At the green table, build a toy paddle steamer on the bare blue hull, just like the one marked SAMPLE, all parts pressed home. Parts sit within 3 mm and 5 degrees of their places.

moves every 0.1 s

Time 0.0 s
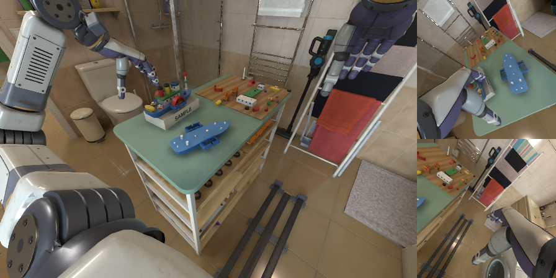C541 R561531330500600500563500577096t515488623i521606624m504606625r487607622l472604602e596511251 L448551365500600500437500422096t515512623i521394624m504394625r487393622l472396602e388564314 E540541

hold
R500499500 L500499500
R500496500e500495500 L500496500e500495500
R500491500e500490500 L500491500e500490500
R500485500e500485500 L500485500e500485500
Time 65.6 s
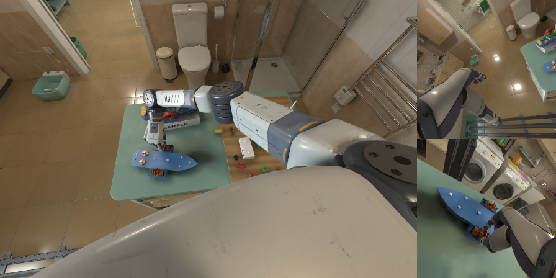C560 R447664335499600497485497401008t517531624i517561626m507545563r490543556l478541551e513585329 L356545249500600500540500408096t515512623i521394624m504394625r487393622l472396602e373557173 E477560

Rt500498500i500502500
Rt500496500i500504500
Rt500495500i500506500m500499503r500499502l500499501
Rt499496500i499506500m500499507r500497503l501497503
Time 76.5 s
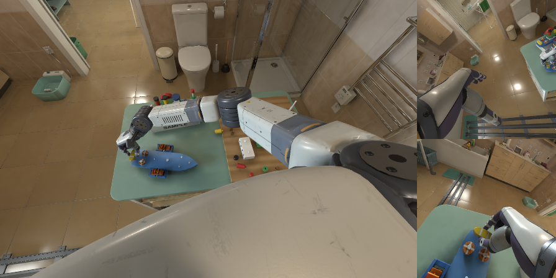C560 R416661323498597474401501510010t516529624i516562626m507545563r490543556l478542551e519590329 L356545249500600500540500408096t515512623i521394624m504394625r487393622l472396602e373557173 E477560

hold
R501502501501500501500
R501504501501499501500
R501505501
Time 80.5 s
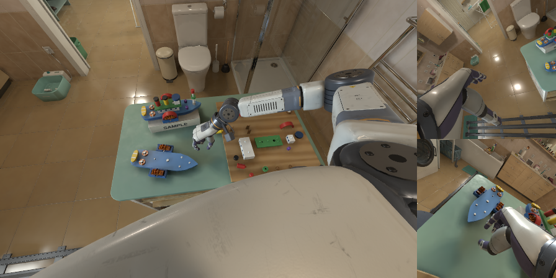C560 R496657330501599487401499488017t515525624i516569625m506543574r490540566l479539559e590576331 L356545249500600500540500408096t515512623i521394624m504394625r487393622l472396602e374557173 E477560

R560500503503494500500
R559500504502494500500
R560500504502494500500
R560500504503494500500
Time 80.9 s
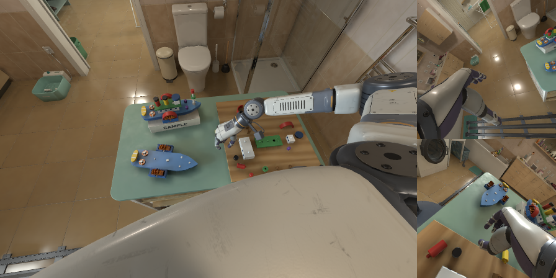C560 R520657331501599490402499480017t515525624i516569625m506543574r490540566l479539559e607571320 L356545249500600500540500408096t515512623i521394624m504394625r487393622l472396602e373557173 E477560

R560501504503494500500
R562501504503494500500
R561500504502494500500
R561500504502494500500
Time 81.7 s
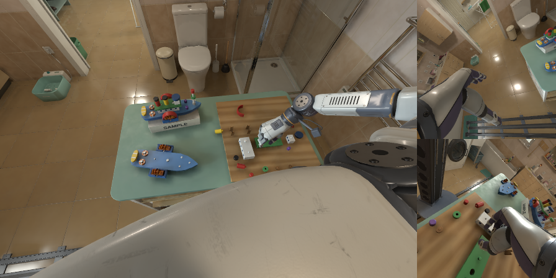C560 R567658335500600497406499466017t515525624i516569625m506543574r490540566l479539559e624556301 L356545249500600500540500408096t515512623i521394624m504394625r487393622l472396602e374557173 E477560

R558503504502495500500
R554503503
R547504503501497500500
R542505503501498500500
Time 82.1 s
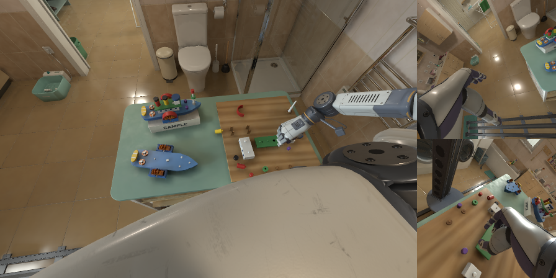C560 R586659337500600499408499462017t515525624i516569625m506543574r490540566l479539559e626553298 L356545249500600500540500408096t515512623i521394624m504394625r487393622l472396602e373557173 E477560

R533507502501498500500
R527508502
R517509501
R510509500500499500500
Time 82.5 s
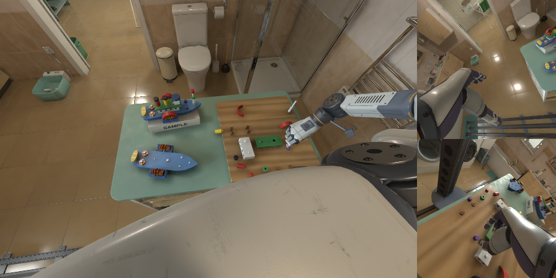C560 R596662337500600500408500461017t515525624i516569625m506543574r490540566l479539559e626553298 L356545249500600500540500408096t515512623i521394624m504394625r487393622l472396602e373557173 E477560

hold
hold
hold
R500503501500500499500
R500507501
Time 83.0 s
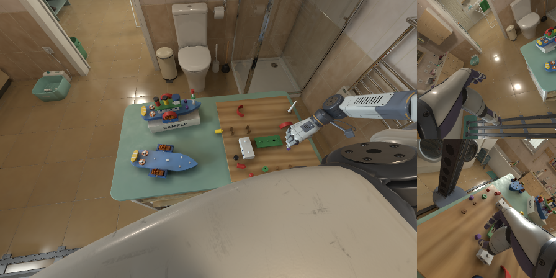C560 R597663338500600500408500460017t515525624i516569625m506543574r490540566l479539559e626554299 L356545249500600500540500408096t515512623i521394624m504394625r487393622l472396602e374557173 E477560

R500512500501500499500
R500514500
R500515500
R500513500t500504500i500496500
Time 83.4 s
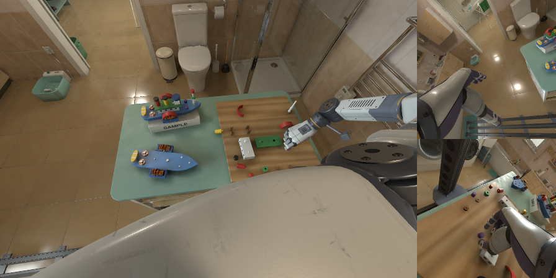C560 R597669338501600501408501460017t515525624i516569625m506543574r490540566l479539559e625557300 L356545249500600500540500408096t515512623i521394624m504394625r487393622l472396602e373557173 E477560

R499511500
R500508500i500496500
Rt500503500i500496500
Rt500503500i500496500
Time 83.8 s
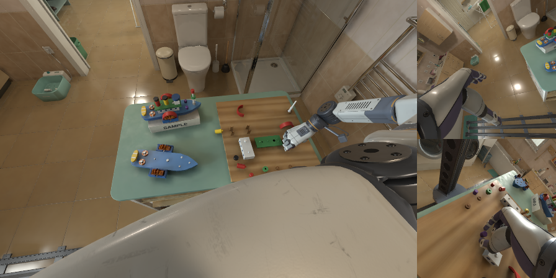C560 R597671338501600501408501460010t515529624i516564625m506543574r490540566l479539559e624560301 L356545249500600500540500408096t515512623i521394624m504394625r487393622l472396602e373557173 E477560

R499500500t500503500i500496500
Rt500503500i500495500
Rt500503500i500495500
Rt499503500i500495500
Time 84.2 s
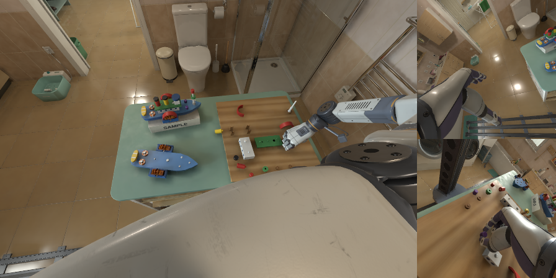C560 R596671338501600501408501460005t515532624i516559626m506544575r490540566l479539559e624560302 L356545249500600500540500408096t515512623i521394624m504394625r487393622l472396602e374557173 E477560

Rt500501500i500498499
Rt500505499i501494498m500500498r500501499l500500499
Rt501510497i501491496m500500497r500500497l500500497
R500497500t502512496i502490496
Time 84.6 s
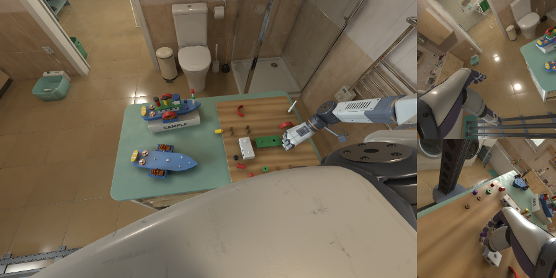C560 R596671338501600501408501460004t515532624i516558625m506544573r490540565l479540558e624560302 L356545249500600500540500408096t515512623i521394624m504394625r487393622l472396602e373557173 E477560

R500491500t502513496i502489496m500500497r500500497
R496483500m500500497r500500497l501501498
R490476499t501511497m500500497l501501498
R478474497m500500497r500500497l501501498
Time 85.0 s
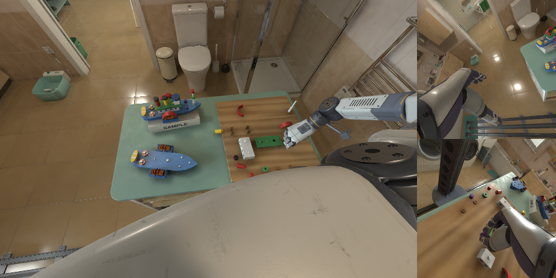C560 R595666337501600501408501460003t515533624i516558625m506544570r490540561l479540555e625556299 L356545249500600500540500408096t515512623i521394624m504394625r487393622l472396602e373557173 E477560

R465475496m500500497r500500497l500500498
R452480495
R445485495m500500497r500501498l500500498
R441490494
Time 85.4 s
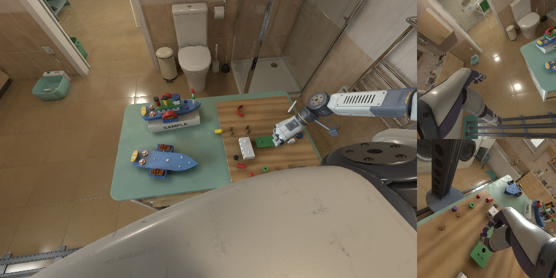C560 R576657335501600501408501460003t515533624i516558625m506544566r491540558l479540553e626553298 L356545249500600500540500408096t515512623i521394624m504394625r487393622l472396602e374557173 E477560

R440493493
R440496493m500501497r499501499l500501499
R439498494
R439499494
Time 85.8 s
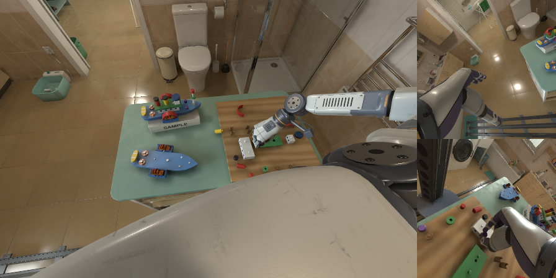C560 R556656333501600501408501460003t515533624i516558625m506545563r490541557l478541552e623558303 L356545249500600500540500408096t515512623i521394624m504394625r487393622l472396602e373557173 E477560

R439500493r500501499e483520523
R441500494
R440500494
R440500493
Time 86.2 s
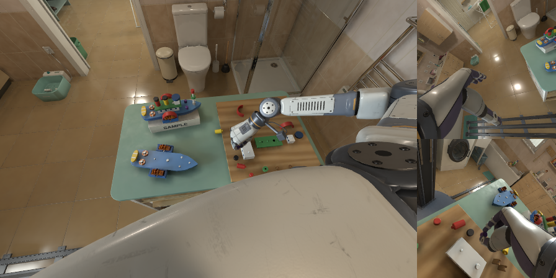C560 R529656330501600501408501460003t515533624i516558625m506545563r490542556l478541551e616567312 L356545249500600500540500408096t515512623i521394624m504394625r487393622l472396602e374557173 E477560

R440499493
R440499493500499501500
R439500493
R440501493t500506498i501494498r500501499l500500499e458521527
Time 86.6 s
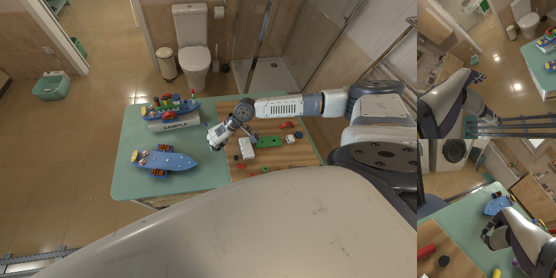C560 R506656327500600500409500459000t516540622i517551623m506545563r490542556l478541551e602577322 L356545249500600500540500408096t515512623i521394624m504394625r487393622l472396602e373557173 E477560

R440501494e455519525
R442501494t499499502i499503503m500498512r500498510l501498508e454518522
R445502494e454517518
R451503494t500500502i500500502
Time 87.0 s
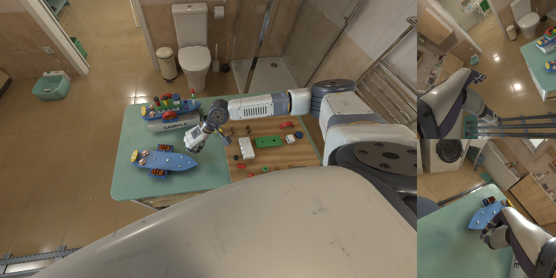C560 R484656324501600500409501459000t515538624i516554626m506543573r490540565l479539558e584584331 L356545249500600500540500408096t515512623i521394624m504394625r487393622l472396602e374557173 E477560

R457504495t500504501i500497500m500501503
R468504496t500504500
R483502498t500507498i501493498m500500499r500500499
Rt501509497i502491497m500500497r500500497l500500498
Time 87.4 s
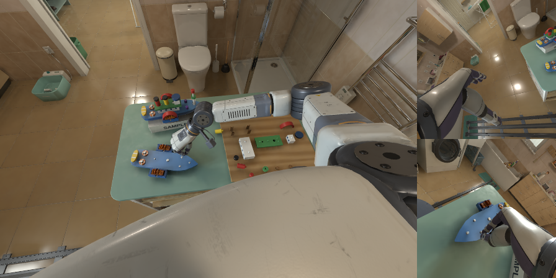C560 R473658323501600500409501459000t515540625i517551626m506543574r490540566l479539559e573588333 L356545249500600500540500408096t515512623i521394624m504394625r487393622l472396602e374557173 E477560

Rt501505498i501495498
Ri501495498m500500497r500500497l500500497
R500500500t500503499i500497499l500500499
Rt500496500i499504501m500500501r500500501l500500501
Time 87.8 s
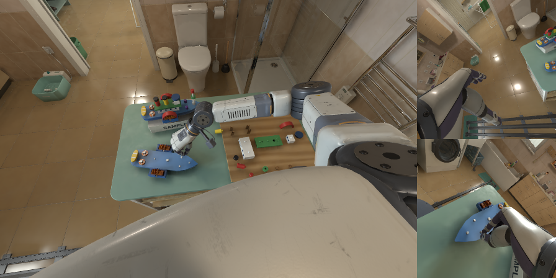C560 R473658323500600501409500459000t515540625i517552626m506543571r490540562l479540556e573588333 L356545249500600500540500408096t515512623i521394624m504394625r487393622l472396602e373557173 E477560

Rt500487500i499514501m500500503r500500502
Rt500484500i498518500m500500504l500500502
Rt500488500i499513499r500500502l500500502
Rr500500502
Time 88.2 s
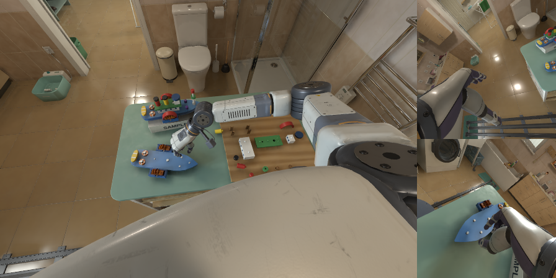C560 R473658323500600501409500459015t515526625i515568626m507543575r490540565l478539559e573588333 L356545249500600500540500408096t515512623i521394624m504394625r487393622l472396602e373557173 E477560

hold
hold
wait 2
R500499500
R500497500
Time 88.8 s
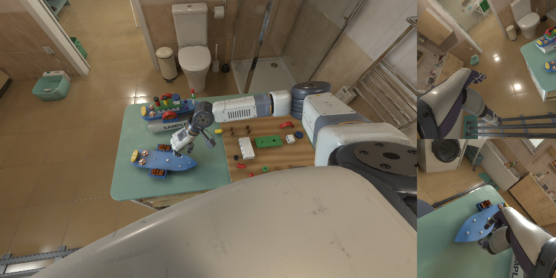C560 R473657323500600500409500459016t515525625i515568625m507543575r490540566l478539560e573588333 L356545249500600500540500408096t515512623i521394624m504394625r487393622l472396602e373557173 E477560

R500493500
R500490500
R500488500
R500488500
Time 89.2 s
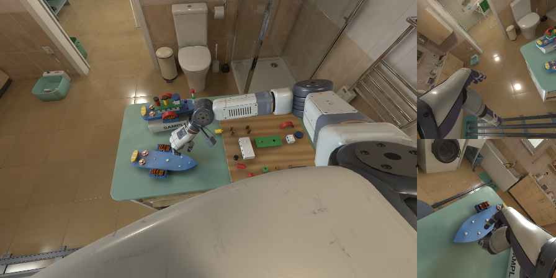C560 R473654323500600501409500459016t515525625i515568625m507543575r490540566l478539560e573586334 L356545249500600500540500408096t515512623i521394624m504394625r487393622l472396602e373557173 E477560

R500489500
hold
hold
hold
hold
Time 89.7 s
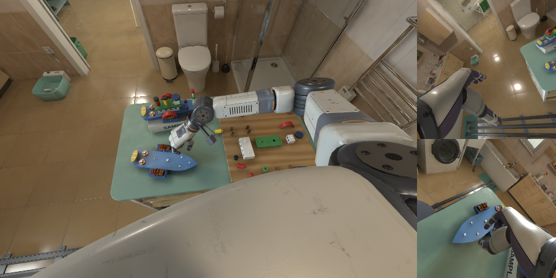C560 R473651323500600500409500459016t515525625i515568625m507543575r490540566l478539560e574585334 L356545249500600500540500408096t515512623i521394624m504394625r487393622l472396602e373557173 E477560

Re501510494
Re503523487
R500500500e503531481
Re501534478
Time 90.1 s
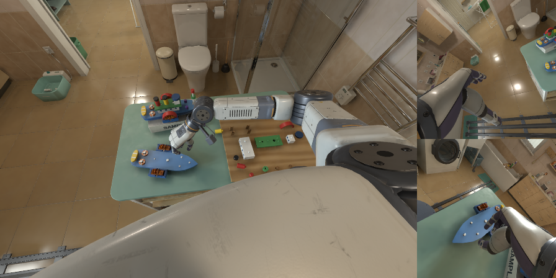C560 R473651323500600500409500459016t515525625i515568625m507543575r490540566l478539560e575592330 L356545249500600500540500408096t515512623i521394624m504394625r487393622l472396602e373557173 E477560

Re499533477
Re497533475
Re495532475
Re492532473
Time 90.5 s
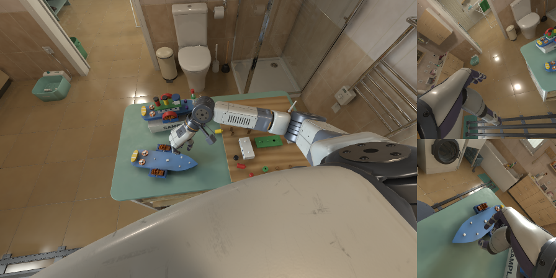C560 R473651323500600500409500459016t515525625i515568625m507543575r490540566l478539560e574605321 L356545249500600500540500408096t515512623i521394624m504394625r487393622l472396602e373557173 E477560

Re489531472
Re486530470
R500500500e484529469
Re482527469
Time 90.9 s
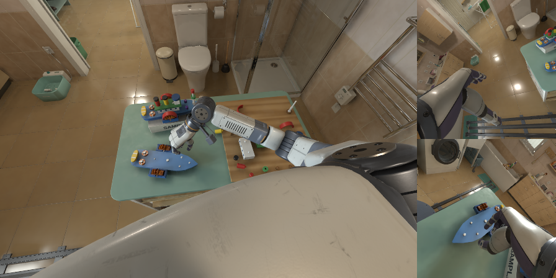C560 R473651323500600500409500459016t515525625i515568625m507543575r490540566l478539560e569616309 L356545249500600500540500408096t515512623i521394624m504394625r487393622l472396602e373557173 E477560

Re486518478
hold
hold
hold
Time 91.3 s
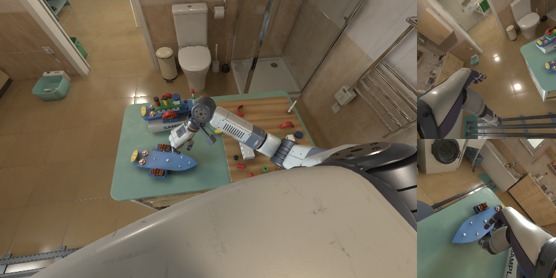C560 R473652323500600500409500459016t515525625i515568625m507543575r490540566l478539560e566621304 L356545249500600500540500408096t515512623i521394624m504394625r487393622l472396602e374557173 E477560

R503495500
R507491499
R517489497500499500500
R528491495500497500500
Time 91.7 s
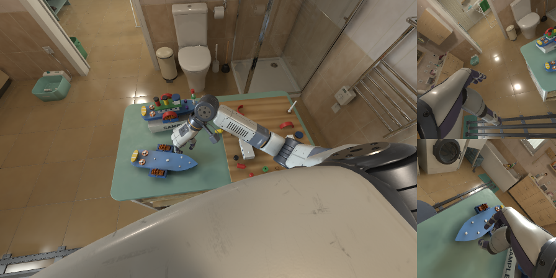C560 R477648322500600500409500458016t515525625i515568625m507543575r490540566l478539560e569620304 L356545249500600500540500408096t515512623i521394624m504394625r487393622l472396602e374557173 E477560

R541493493500495500500
R551494492500495500500
R556496490500494499500e550485486
R559497490499492499500e551481484
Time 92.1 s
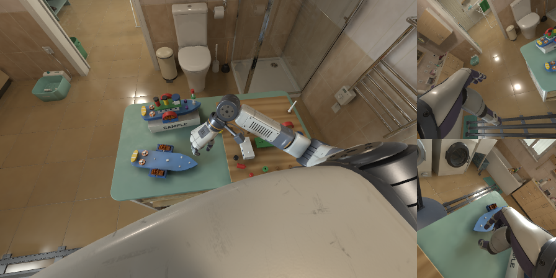C560 R497646319500600501412501452016t515525625i515568625m507543575r490540566l478539560e585616301 L356545249500600500540500408096t515512623i521394624m504394625r487393622l472396602e373557173 E477560

R560499490499491499500
R559500490499491500500
R559500490500491500500
R560500490500490500500
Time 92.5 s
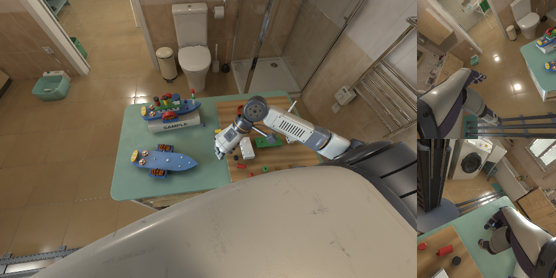C560 R517646316500600501418500443016t515525625i515568625m507543575r490540566l478539560e606605294 L356545249500600500540500408096t515512623i521394624m504394625r487393622l472396602e374557173 E477560

R561500490500490499500
R560501490499490499500e542450483
R558502490499491499500e536448484
R556502491499491500500e530447486
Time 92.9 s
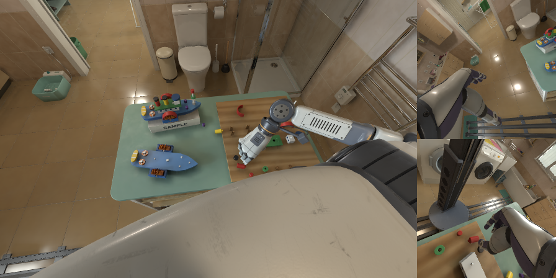C560 R540646312500600501426500433016t515525625i515568625m507543575r490540566l478539560e622585288 L356545249500600500540500408096t515512623i521394624m504394625r487393622l472396602e373557173 E477560

R555504491500491500500e522463478
R556506491500492499500e516481467
R555510490499493499500
R553513490499493499500
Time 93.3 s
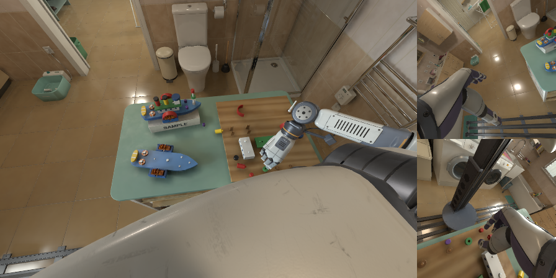C560 R564648309500600500435500424016t515525625i515568625m507543575r490540566l478539560e629575277 L356545249500600500540500408096t515512623i521394624m504394625r487393622l472396602e373557173 E477560

R547519491500494499500
R538522493500495499500
R527524495
R517524497500497499500
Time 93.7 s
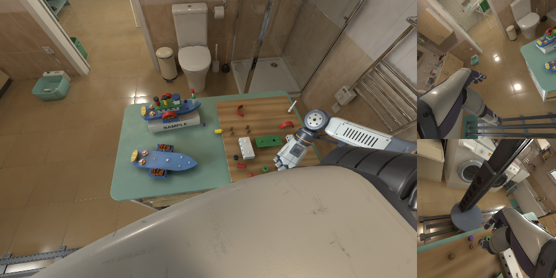C560 R577657307500600500439500421016t515525625i515568625m507543575r490540566l478539560e630576268 L356545249500600500540500408096t515512623i521394624m504394625r487393622l472396602e373557173 E477560

R509521498
R504515499
R501508500
R500504500
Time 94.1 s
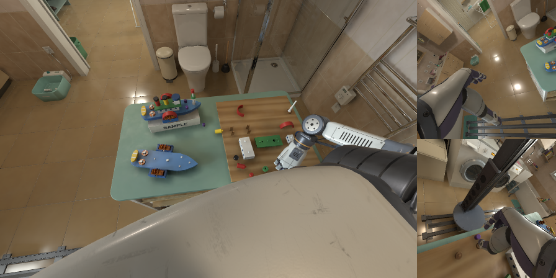C560 R579662306500600501440501420016t515525625i515568625m507543575r490540566l478539560e630577269 L356545249500600500540500408096t515512623i521394624m504394625r487393622l472396602e373557173 E477560

hold
hold
R500503500
R499507500
R499512500
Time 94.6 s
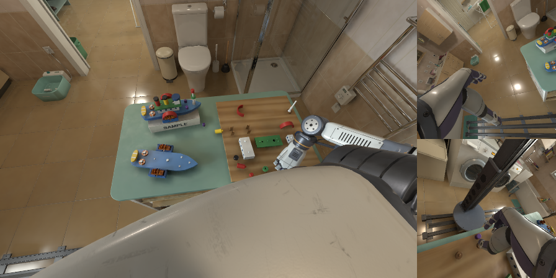C560 R579663306500600501440501420016t515525625i515568625m507543575r490540566l478539560e630578269 L356545249500600500540500408096t515512623i521394624m504394625r487393622l472396602e373557173 E477560

R499515500499500499500
R500516500
R500515500t500506500i500496500e497505505
R500511500
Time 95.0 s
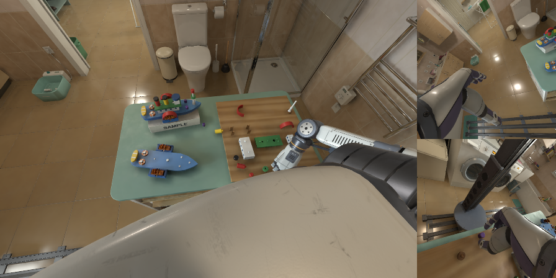C560 R579669306501600500440500420015t515526625i515568625m507543575r490540566l478539560e628581271 L356545249500600500540500408096t515512623i521394624m504394625r487393622l472396602e373557173 E477560

R500508500t500506500i500495500
Rt500505500i500495500
Rt500505500i500495500
Rt500505500i500495500
